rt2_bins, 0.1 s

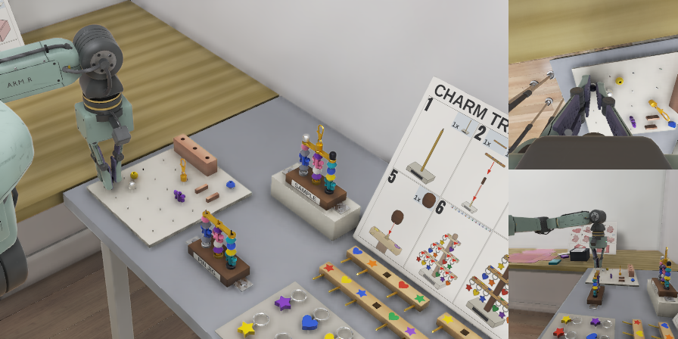R 653 183 41, 0 0 -100, 91 -42 0, 9. Base. Camera -168 -657 935, 67 43 -61, 56 -83 2

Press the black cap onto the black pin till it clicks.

0 126 113 135 128 128 131 255 128 128 128
